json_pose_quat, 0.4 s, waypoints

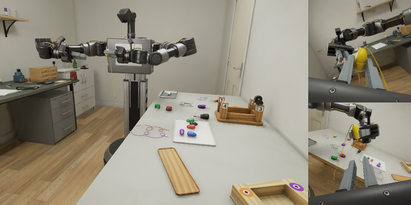R 572 -141 350, -21 97 -14, 82 25 52, 15. L 523 -19 371, -15 -99 6, -84 9 -54, 23. Base. Camera 1610 408 406, -95 -13 -28, -14 99 3
{"right": {"position": [0.572, -0.141, 0.350], "rotation": [0.381, -0.294, -0.694, -0.536], "gripper": 0.015}, "left": {"position": [0.523, -0.019, 0.371], "rotation": [0.395, 0.284, -0.625, 0.611], "gripper": 0.023}, "base": [0.000, 0.000, 0.000]}

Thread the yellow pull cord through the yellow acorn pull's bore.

{"right": {"position": [0.576, -0.141, 0.348], "rotation": [0.382, -0.295, -0.693, -0.536]}, "left": {"position": [0.526, -0.019, 0.370], "rotation": [0.396, 0.284, -0.625, 0.610], "gripper": 0.000}, "base": [0.063, 0.000, -0.002]}
